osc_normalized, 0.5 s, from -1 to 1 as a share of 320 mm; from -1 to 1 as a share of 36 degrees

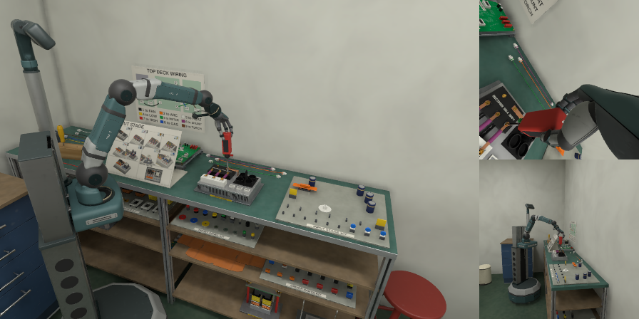R 686 50 280, 18 -37 -91, 81 59 -8, 38, tips 21 17 125, 24 68 125, 6 72 125. Base. Camera 14 -1179 867, 46 76 -45, 86 -50 4

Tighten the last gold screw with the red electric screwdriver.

[-0.011, 0.037, 0.015, -0.100, -0.014, 0.162, 0.53, 0.000, 0.000, 0.000, -0.001, -0.003, -0.002, 0.000, 0.000, 0.000, 0.000, 0.000, 0.000]
